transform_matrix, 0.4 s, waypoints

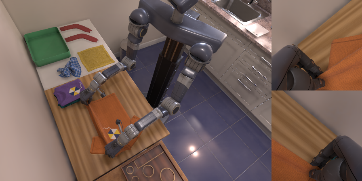R 550 -252 860, 5 -2 -100, 94 -33 5, 0, tips 14 37 125, 21 52 126, 6 50 126, -12 47 122, -27 49 109. L 681 101 860, 6 -1 -100, -94 34 -6, 0, tips 15 -37 126, 21 -52 126, 6 -52 126, -12 -47 122, -27 -49 109. Base. Camera 846 295 1945, -48 -27 -84, -62 78 10
right matrix: 0.331 0.942 0.048 0.550 0.944 -0.331 -0.017 -0.252 0.000 0.050 -0.999 0.860; gripper: 0.000; thumb: 0.014 0.037 0.125; index: 0.021 0.052 0.126; middle: 0.006 0.050 0.126; ring: -0.012 0.047 0.122; little: -0.027 0.049 0.109
left matrix: -0.341 -0.938 0.056 0.681 -0.940 0.341 -0.011 0.101 -0.009 -0.057 -0.998 0.860; gripper: 0.000; thumb: 0.015 -0.037 0.126; index: 0.021 -0.052 0.126; middle: 0.006 -0.052 0.126; ring: -0.012 -0.047 0.122; little: -0.027 -0.049 0.109
base: 0.000 0.000 0.000

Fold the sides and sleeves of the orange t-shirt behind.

right matrix: 0.331 0.939 0.093 0.548 0.944 -0.329 -0.035 -0.252 -0.003 0.099 -0.995 0.903; thumb: 0.020 0.073 0.107; index: 0.019 0.031 0.116; middle: 0.005 0.039 0.120; ring: -0.012 0.048 0.122; little: -0.027 0.050 0.109
left matrix: -0.340 -0.935 0.102 0.679 -0.940 0.339 -0.029 0.102 -0.007 -0.106 -0.994 0.903; thumb: 0.019 -0.075 0.107; index: 0.019 -0.030 0.116; middle: 0.005 -0.041 0.120; ring: -0.012 -0.048 0.122; little: -0.028 -0.049 0.109
